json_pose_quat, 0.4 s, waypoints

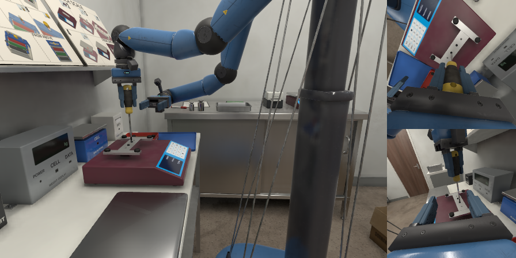R 473 -252 211, 41 91 -6, 91 -41 1, 70. L 549 -136 242, 0 0 -100, 98 19 0, 31. Base. Camera 463 740 363, -16 -96 -25, -99 17 -1
{"right": {"position": [0.473, -0.252, 0.211], "rotation": [0.373, -0.608, -0.397, -0.577], "gripper": 0.070}, "left": {"position": [0.549, -0.136, 0.242], "rotation": [0.002, 0.638, 0.770, -0.001], "gripper": 0.031}, "base": [0.000, 0.000, 0.000]}

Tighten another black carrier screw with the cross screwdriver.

{"left": {"position": [0.550, -0.135, 0.242], "rotation": [0.000, 0.211, 0.978, -0.001], "gripper": 0.000}}
